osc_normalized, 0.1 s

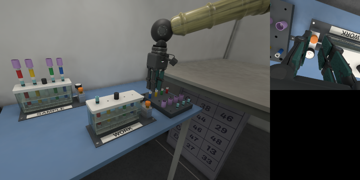R 653 -164 1038, 0 1 -100, -2 100 1, 26. Camera 272 218 1244, 74 -53 -40, -56 -83 6

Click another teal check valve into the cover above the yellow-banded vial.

[-0.025, -0.144, -0.048, 0.000, 0.000, 0.000, 0.54]
